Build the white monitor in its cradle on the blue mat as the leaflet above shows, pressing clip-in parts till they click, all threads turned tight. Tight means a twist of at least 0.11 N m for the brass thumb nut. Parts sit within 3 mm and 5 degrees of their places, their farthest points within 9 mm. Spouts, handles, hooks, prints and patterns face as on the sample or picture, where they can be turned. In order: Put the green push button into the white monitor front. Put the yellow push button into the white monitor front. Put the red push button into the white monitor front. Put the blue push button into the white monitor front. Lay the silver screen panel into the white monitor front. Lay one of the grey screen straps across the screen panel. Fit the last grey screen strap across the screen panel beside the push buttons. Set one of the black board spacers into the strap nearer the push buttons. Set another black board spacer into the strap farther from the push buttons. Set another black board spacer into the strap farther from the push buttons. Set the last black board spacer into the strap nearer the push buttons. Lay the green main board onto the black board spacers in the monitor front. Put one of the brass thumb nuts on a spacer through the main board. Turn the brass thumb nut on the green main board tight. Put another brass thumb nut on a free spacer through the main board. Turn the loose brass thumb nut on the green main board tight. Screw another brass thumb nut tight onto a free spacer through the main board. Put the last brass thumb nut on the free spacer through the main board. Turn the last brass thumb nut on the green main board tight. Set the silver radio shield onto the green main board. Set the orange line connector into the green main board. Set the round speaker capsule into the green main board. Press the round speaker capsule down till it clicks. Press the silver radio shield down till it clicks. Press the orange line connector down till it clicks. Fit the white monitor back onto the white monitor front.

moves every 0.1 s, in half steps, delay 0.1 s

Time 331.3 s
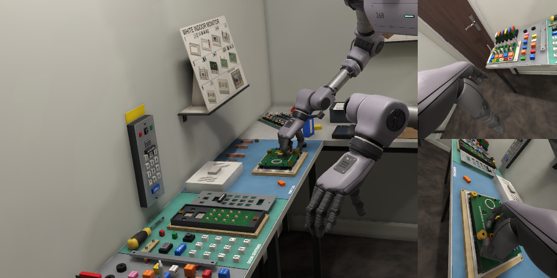C518 R564673706500600501414500450009t514529609i522562609m505543574r489540566l473538559e648579737 L551625478500600500593500536096t515512623i526395624m505394625r484394622l460398603e639593530

R521502469t502501499
R525500491
R533498522t501503499
R514500533t500501500
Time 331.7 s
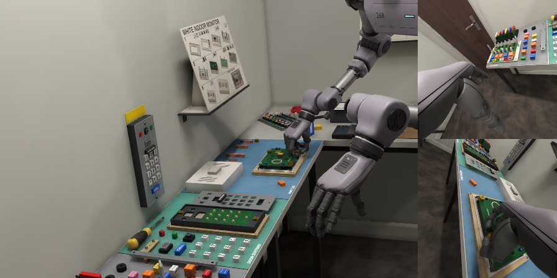C518 R570673704500600500413500450008t516530608i522563609m505543574r489540566l473538559e653578737 L551625478500600500593500536096t515512623i526395624m505394625r484394622l460398603e639593530

R485500524
R473500525
R470498538
R468500518i500498500
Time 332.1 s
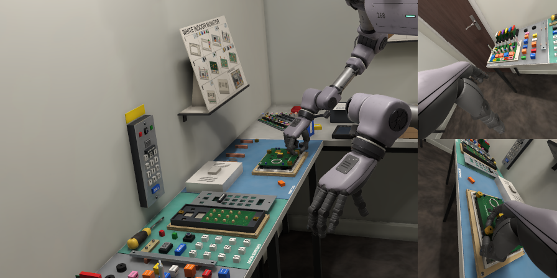C518 R566673709499600500414500450009t516530608i523565610m505543574r489540566l473538559e648576740 L551625478500600500593500536096t515512623i526395624m505394625r484394622l460398603e639593530

R469502479
R484500470i500500501
R511498476
R527500475
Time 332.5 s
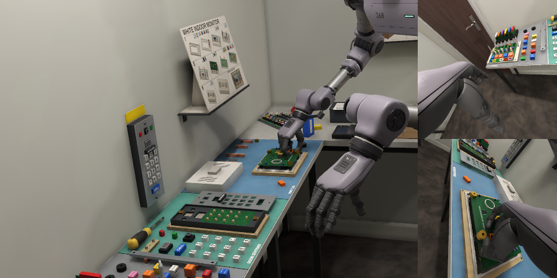C518 R564673706500600501414500450009t514529609i522563610m505543574r489540566l473538559e648579737 L551625478500600500593500536096t515512623i526395624m505394625r484394622l460398603e639593530

R521502469
R525500491i500501500
R531498522t502502499
R514500533t501501500
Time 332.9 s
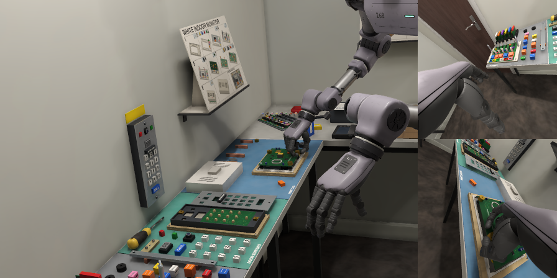C518 R570673704500600500413500450008t516530608i522563610m505543574r489540566l473538559e653578737 L551625477500600500593500536096t515512623i526395624m505394625r484394622l460398603e639593530

R485500524
R473500525t499500500i500499500
R470498538i500501501
R472500515
